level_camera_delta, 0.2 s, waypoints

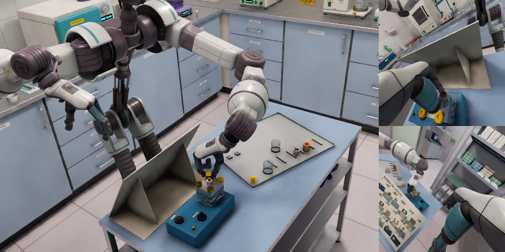R -362 611 1003, 0 100 1, 93 0 -37, 119, tips 21 -14 152, 30 130 154, 6 130 155. L -8 921 1136, -3 100 0, 99 3 -11, 7, tips 23 -38 153, 24 -76 154, 9 -56 79. Base. Camera 1075, -5 53 85, 100 8 0

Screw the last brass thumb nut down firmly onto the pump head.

R500500500t500500500i500500500m500500500 L499500500500500500493t500501500i500500500m500500500 B500500500
